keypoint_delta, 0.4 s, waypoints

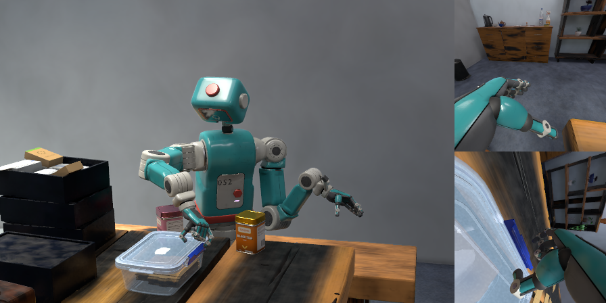R -95 606 1649, -25 91 -34, 92 11 -37, 31, tips 10 3 72, 10 58 73, 4 29 49, -7 26 43, -14 26 39. L 351 629 1960, 19 63 -75, -97 -1 -25, 63, tips 10 8 81, 14 -69 82, 3 -70 83, -8 -70 80, -19 -69 68. Camera 706, 0 22 98, 100 2 0

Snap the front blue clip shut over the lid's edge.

R500516500504500498496499501t499499500i500500500m500500500r500500500l501499499 L500500500
